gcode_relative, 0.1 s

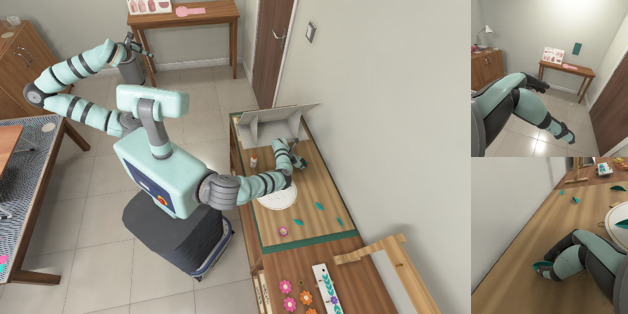R 597 -392 22, 68 -45 -58, -66 -72 -22, 7, tips 13 26 104, 13 53 105, 5 37 62. L 329 388 539, 80 -17 -57, -21 -98 0, 81, tips 13 10 103, 18 -89 104, 3 -89 105. Base. Camera -171 -441 1065, 45 31 -83, 59 -81 1

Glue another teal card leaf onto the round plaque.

T1 G91 G1 X0.0 Y0.0 Z0.0 A0.0 B0.0 C0.0 S5.4
T1 M100 (thumb) -0.1 1.0 0.0
T1 M100 (index) 0.1 -2.8 0.0
